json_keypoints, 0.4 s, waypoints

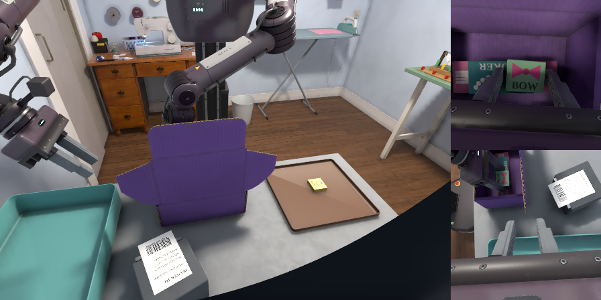R 625 -272 1060, -7 57 -82, 99 12 0, 30. L 524 -93 876, 42 4 -91, 9 -100 -1, 65. Base. Camera 1003 -33 1371, -79 8 -60, 9 100 1
{"right": {"points": [633.8, -339.5, 1158.4, 600.2, -274.7, 1060.0, 650.1, -268.4, 1059.9]}, "left": {"points": [474.2, -98.6, 984.5, 527.9, -135.7, 875.2, 520.6, -51.0, 876.0]}, "base": [0.0, 0.0, 0.000]}

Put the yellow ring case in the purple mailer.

{"right": {"points": [634.0, -339.6, 1158.2, 600.3, -274.7, 1059.8, 650.3, -268.4, 1059.7]}, "left": {"points": [473.7, -92.3, 1023.9, 527.4, -129.4, 914.6, 520.0, -44.6, 915.3]}, "base": [0.0, -0.1, 0.000]}
